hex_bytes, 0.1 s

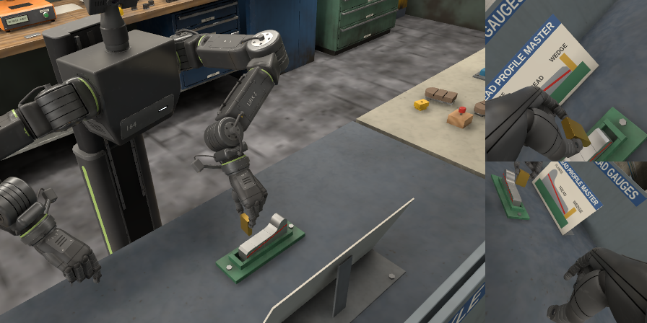R -344 656 567, 0 100 1, 94 0 -35, 27, tips 13 12 105, 12 67 106, 5 37 62, -8 34 55, -18 33 50. L -23 677 731, 0 100 1, -56 0 83, 15, tips 13 -19 104, 13 -56 105, 5 -38 53, -9 -35 47, -18 -35 43. Base. Camera 806, -3 57 82, 100 5 0

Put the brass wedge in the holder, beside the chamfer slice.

800800800800800800A828008008008008008008008008008008008008008008008268068717FD8187E8FFA800800800800800800800800800800800800800800800800800800
